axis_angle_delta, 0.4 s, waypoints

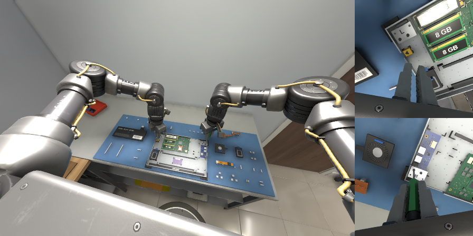R 535 -62 121, 0 0 -100, -61 79 0, 16. L 482 228 98, -8 7 -99, -62 -79 0, 9. Base. Head 14 48. Camera 128 19 691, 65 16 -74, 24 -97 0

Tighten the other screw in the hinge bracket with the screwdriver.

right position: 0.0 0.1 0.6; rotation: 0.00 0.00 1.00 43.5; gripper: 0.1
left position: 0.0 0.0 0.0; rotation: -0.26 0.65 0.71 0.6; gripper: 1.0
head: -0.1 0.0
